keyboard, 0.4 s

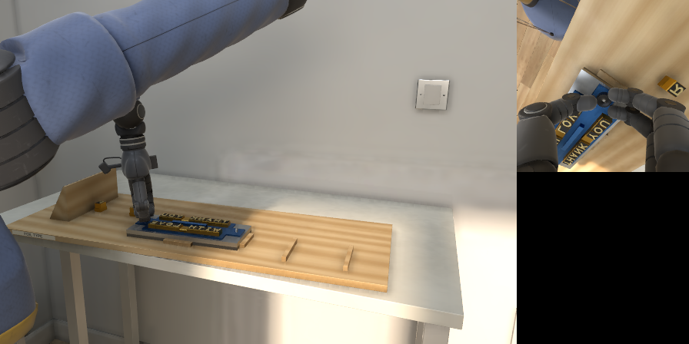R -279 402 1063, 10 99 -3, -25 5 97, 16, tips 0 -21 158, 15 17 158, -15 19 160. Base. Camera 447, 0 26 97, 100 -1 0

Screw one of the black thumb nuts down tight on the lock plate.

> d1 w1 k4 q41 j1 z6 index 0 2 1 middle 0 1 0
